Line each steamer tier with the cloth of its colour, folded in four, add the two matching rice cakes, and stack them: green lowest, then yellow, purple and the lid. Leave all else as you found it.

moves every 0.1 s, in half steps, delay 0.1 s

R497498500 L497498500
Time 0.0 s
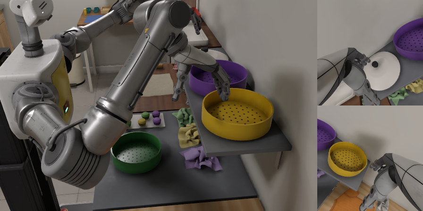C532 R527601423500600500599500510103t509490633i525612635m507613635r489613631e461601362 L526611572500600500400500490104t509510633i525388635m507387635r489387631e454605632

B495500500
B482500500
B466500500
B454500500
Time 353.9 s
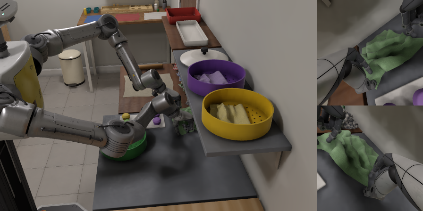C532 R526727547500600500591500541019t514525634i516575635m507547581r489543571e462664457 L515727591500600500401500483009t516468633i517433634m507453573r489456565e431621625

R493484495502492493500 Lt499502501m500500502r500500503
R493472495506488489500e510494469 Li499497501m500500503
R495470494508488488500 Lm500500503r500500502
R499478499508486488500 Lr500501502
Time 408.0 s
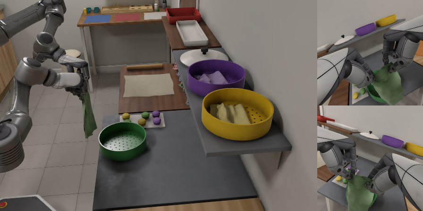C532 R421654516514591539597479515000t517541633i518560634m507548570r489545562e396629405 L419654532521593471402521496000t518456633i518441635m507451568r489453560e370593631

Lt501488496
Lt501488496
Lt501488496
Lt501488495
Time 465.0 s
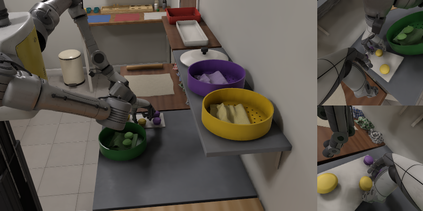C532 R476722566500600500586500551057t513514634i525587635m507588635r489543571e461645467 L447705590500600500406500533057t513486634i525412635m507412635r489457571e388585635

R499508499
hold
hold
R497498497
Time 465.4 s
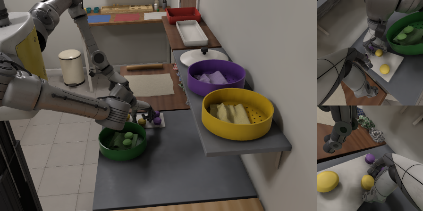C532 R476724566500600500586500551057t513514634i525587635m507588635r489543571e460645467 L447705590500600500406500533057t513486634i525412635m507412635r489457571e388585635

Rt500502500i500498500m500498500
Rt501505500i500495500m500495500
hold
Rt501504500i500495500m500495500
Rt501504500i500495500m500495500
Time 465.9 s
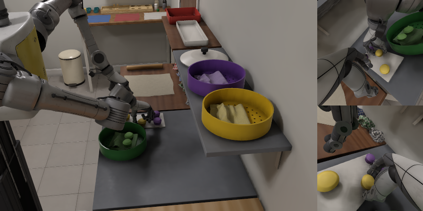C532 R476724566500600500586500551048t513519634i525583635m507584635r489543571e460645467 L447705590500600500406500533057t513486634i525412635m507412635r489457571e388585635

Ri500495500m500495500
Rt501504500i500495500m500495500
Rt501504500i500496500m500495500
Ri500496500m500495500
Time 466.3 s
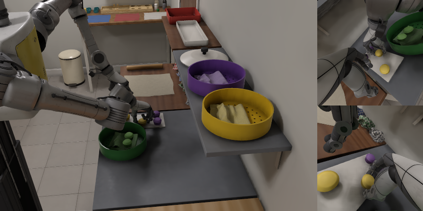C532 R476724566500600500586500551039t514522634i525577635m507577635r489543571e460645467 L447705590500600500406500533057t513486634i525412635m507412635r489457571e388585635

Rt500499500i501500500m500495500
Ri500501500m500495500
Rt500503500i500498500m500499500
Rt501507499m500500499r500500498
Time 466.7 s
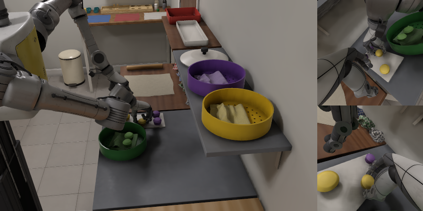C532 R476724566500600500586500551037t514521634i526577635m507573636r489543571e460645467 L447705590500600500406500533057t513486634i525412635m507412635r489457571e388585635

Rt501508499i500497499r500500497
Ri500497499m500498499r500500497
Rr500500497
Rt500504500r500501497
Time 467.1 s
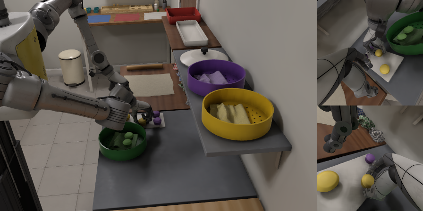C532 R476724566500600500586500551034t514524634i526576635m507574635r489543568e460645467 L447705590500600500406500533057t513486634i525412635m507412635r489457571e388585635

hold
hold
R499488499
R500476497
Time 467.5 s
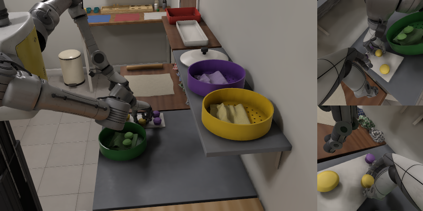C532 R476724566500600500586500551034t514524634i526575635m507573635r489544566e460645467 L447705590500600500406500533057t513486634i525412635m507412635r489457571e388585635

R500468497
R500462497 L499498496
R503454492500502500500 L500500492
R511446482500506500500 L503502489
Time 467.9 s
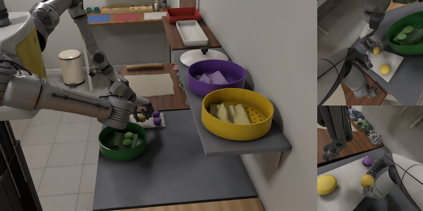C532 R476717566500600500586499551033t514524634i526575635m507573635r489544566e462643466 L447705590500600500406500533057t513486634i525412635m507412635r489457571e388585635

R517444471500508500500e532472479 L508502485
R522444461500508500500e538466474 L511504482500500500500
R523448457499508501500t500505499i499497500m500498500e538462474 L511506479
R522454453499508501500e534468469 L509506481
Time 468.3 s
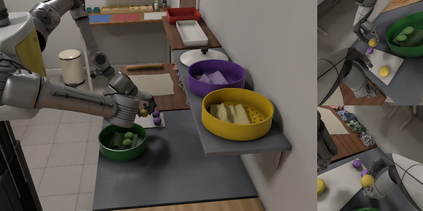C532 R480706559500600501589499546033t514525634i526575635m507573635r489544566e469638461 L449706587500600500406500533057t513486634i525412635m507412635r489457571e391587635

R524458449500510500500e530476462 L508506482
R523460442500510500500e529480455 L507508481
R525464435499510501500 L508510479
R526466428499508501500 L508510479
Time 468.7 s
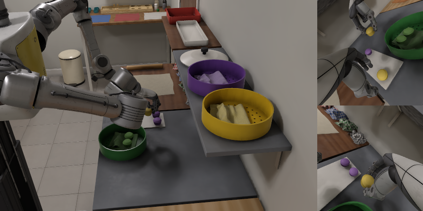C532 R485697549500600501592499540032t514525634i525575636m507573635r489544566e476633452 L451708584500600500406500533057t513486634i525412635m507412635r489457571e395590635

R528470421500510500500 L508510479
R531472415499510499500e523482430 L508510479
R531476410497510500500e521480425 L508514479
R530480411499508501500e517482423 L507514481
